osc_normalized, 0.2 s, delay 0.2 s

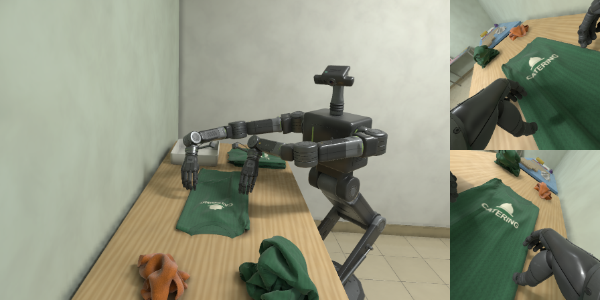R 637 -281 52, -7 8 -99, 63 78 2, 63, tips 15 7 125, 21 85 125, 4 86 125, -13 87 122, -27 89 109. L 459 -137 52, 9 -6 -99, -74 -67 -3, 63, tips 15 -8 124, 21 -86 126, 4 -86 125, -13 -87 122, -27 -89 109. Base. Camera 1380 1004 678, -55 -78 -29, -82 56 5

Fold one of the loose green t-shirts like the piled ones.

[-0.004, 0.006, -0.034, 0.000, 0.000, 0.000, -0.33, 0.000, 0.000, 0.000, 0.000, 0.000, 0.000, 0.000, 0.000, 0.000, 0.000, 0.000, 0.000, 0.000, 0.000, 0.000, 0.001, 0.002, -0.032, 0.000, 0.000, 0.000, -0.31, 0.000, 0.000, 0.000, 0.000, 0.000, 0.000, 0.000, 0.000, 0.000, 0.000, 0.000, 0.000, 0.000, 0.000, 0.000, 0.000, 0.000, 0.000]
